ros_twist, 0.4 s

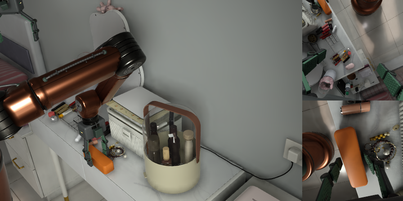R 430 -364 32, 0 0 -100, 71 -71 0, 65. L 643 -62 469, 0 0 -100, 0 100 0, 138. Camera -623 -692 929, 86 7 -51, 5 -100 -6

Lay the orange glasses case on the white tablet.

right_twist: {linear: {x: 0.002, y: 0.001, z: 0.001}, angular: {x: 0.00, y: 0.00, z: 0.00}}
right_gripper: {position: 0.019}
left_twist: {linear: {x: 0.000, y: 0.000, z: 0.000}, angular: {x: 0.00, y: 0.00, z: 0.00}}
left_gripper: {position: 0.138}
